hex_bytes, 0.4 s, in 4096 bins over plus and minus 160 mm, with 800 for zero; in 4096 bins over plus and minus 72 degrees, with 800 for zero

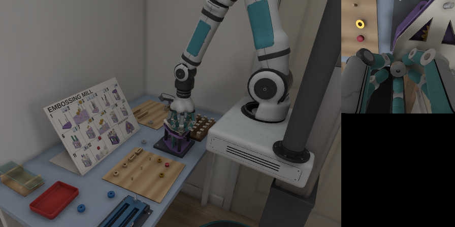R 73 539 906, 1 100 0, 97 -1 25, 34, tips 0 -25 147, 24 -8 146, 15 20 147, -15 21 146, -24 -8 146. Base. Camera 686, 2 46 89, 100 -5 0

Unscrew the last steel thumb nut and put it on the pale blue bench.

8007FF8058067FEB92D8A80084E7F37DB8108037D97CB80081A7D880182D80A7FD800800800
